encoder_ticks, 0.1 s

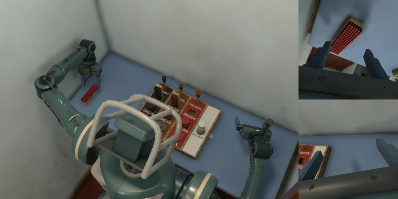R joints 11 28 6 124 -131 77 2, 502 -249 128, 74 40 -54, 35 -92 -19, 110. L joints 93 76 -105 75 102 -102 -161, 356 520 66, -39 -16 -91, 35 -94 1, 68. Torso joints 338. Base. Camera -233 -288 1369, 42 33 -84, 52 -85 -7
2172,2363,2122,3455,552,2925,2076,110,3104,2913,856,2902,3212,887,219,68,338,0,0,2048

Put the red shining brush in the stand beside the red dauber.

2172,2363,2122,3456,553,2926,2076,110,3105,2906,842,2887,3212,894,208,68,337,0,0,2048
